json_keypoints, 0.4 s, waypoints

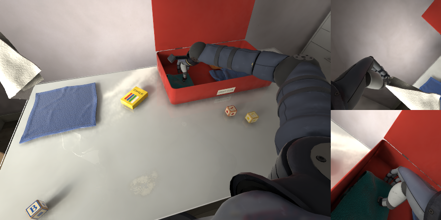R 664 -421 41, 6 -1 -100, 97 -25 6, 53, tips 15 11 123, 21 77 125, 4 80 124, -13 73 122, -28 76 110. L 671 163 467, 47 -2 -88, -79 43 -43, 0, tips 13 -37 125, 17 -50 125, 4 -49 127, -13 -47 122, -28 -49 110. Base. Head -28 50. Camera 118 -36 548, 57 -30 -77, -47 -88 0
{"right": {"points": [657.5, -419.7, 160.9, 628.9, -411.8, 39.0, 699.4, -430.0, 43.1], "thumb": [15.1, 10.5, 123.3], "index": [21.0, 76.7, 124.7], "middle": [4.0, 80.0, 124.1], "ring": [-12.6, 73.4, 121.7], "little": [-27.6, 76.1, 109.7]}, "left": {"points": [614.3, 165.2, 572.8, 663.1, 167.0, 462.7, 678.9, 158.3, 471.4], "thumb": [12.9, -37.2, 125.2], "index": [17.3, -50.3, 125.3], "middle": [3.8, -49.5, 127.0], "ring": [-12.8, -47.2, 121.8], "little": [-27.8, -49.5, 109.5]}, "base": [0.0, 0.0, 0.000], "head": [-0.487, 0.873]}

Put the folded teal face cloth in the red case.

{"right": {"points": [675.0, -420.8, 172.7, 639.1, -411.3, 54.1, 702.0, -427.5, 51.5], "thumb": [15.1, 14.3, 124.3], "index": [21.0, 73.5, 125.3], "middle": [4.0, 76.3, 124.7], "ring": [-12.6, 74.1, 121.7], "little": [-27.6, 76.8, 109.1]}, "left": {"points": [614.1, 165.0, 573.0, 662.9, 166.9, 462.9, 678.7, 158.2, 471.6], "thumb": [18.0, -64.3, 114.5], "index": [19.3, -35.5, 119.7], "middle": [5.0, -39.9, 122.2], "ring": [-12.8, -47.9, 121.8], "little": [-27.8, -50.2, 109.5]}, "base": [0.0, 0.0, 0.001], "head": [-0.485, 0.874]}
